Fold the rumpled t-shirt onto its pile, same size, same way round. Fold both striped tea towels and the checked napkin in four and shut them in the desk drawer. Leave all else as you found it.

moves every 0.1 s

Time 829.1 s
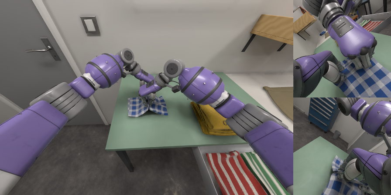C545 R499595328500600500400500502000t515535625i521549625m503549625r487547622e576564283 L500595352500600500400500502000t514462625i521448626m504448625r488453622e438553293 E500545

R500496500 L500496500
R500490500 L500491500
R501484499500499500500 L500484500
R501481498 L501480499
R501479498 L501479499500499500500
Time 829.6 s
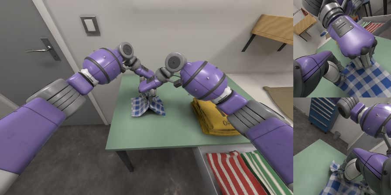C545 R499588328500600500400500501000t515535625i521549625m503549625r487547622e576562284 L500588351500600500400500502000t514462625i521448626m504448625r488453622e438550293 E500545

R501479498500499500500 L501479498
R502479497 L501479497
R503479496500499500500 L502479496500499500500m501511494
R505481494500498500500 L503481495500498500500e494490501
R506482492500497500500 L504481493500497500500
